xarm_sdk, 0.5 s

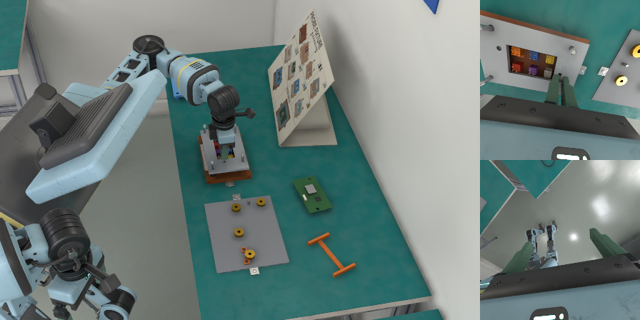R 328 -281 347, 0 0 -100, 0 -100 0, 110. L 357 455 78, 0 0 -100, 47 -88 0, 7. Base. Camera 785 -789 1337, -21 68 -70, 96 29 0
right.set_servo_cartesian([328.0, -280.8, 347.1, -180.0, 0.0, 0.0])
right.set_gripper_position(850)
left.set_servo_cartesian([357.2, 455.1, 77.9, 180.0, 0.1, 27.8])
left.set_gripper_position(52)
base.move(0.0, 0.0, 0.0)

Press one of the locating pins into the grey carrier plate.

right.set_servo_cartesian([328.3, -280.8, 347.0, -180.0, 0.0, 0.0])
left.set_servo_cartesian([356.6, 455.8, 69.1, 180.0, 0.1, 27.8])
left.set_gripper_position(3)
base.move(0.0, 0.1, 0.0)
